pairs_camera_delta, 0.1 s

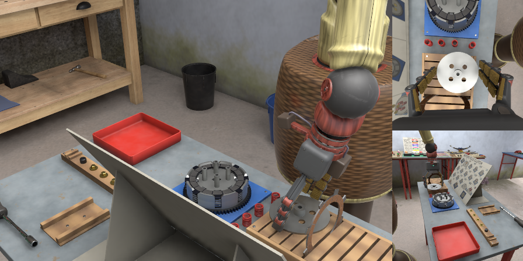R 189 148 887, -17 75 64, 63 -42 65, 112. Camera 620, -3 -87 -49

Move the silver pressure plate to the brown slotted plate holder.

position x=+0 y=+2 z=+2 rotation rx=+0.3 ry=+0.2 rz=-0.4 grip=+10
